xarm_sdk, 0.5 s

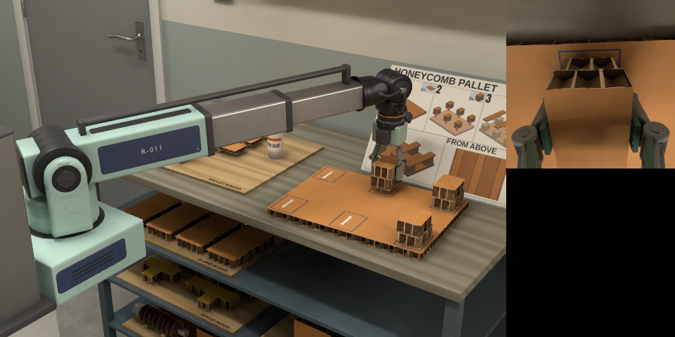R 775 -346 67, 0 0 -100, 8 -100 0, 54. Camera -731 -1151 843, 70 58 -41, 63 -78 -2
arm.set_servo_cartesian([774.7, -345.8, 67.4, -179.9, 0.1, 4.8])
arm.set_gripper_position(474)

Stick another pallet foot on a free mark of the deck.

arm.set_servo_cartesian([774.6, -345.8, 52.1, -179.9, 0.1, 4.7])
arm.set_gripper_position(450)
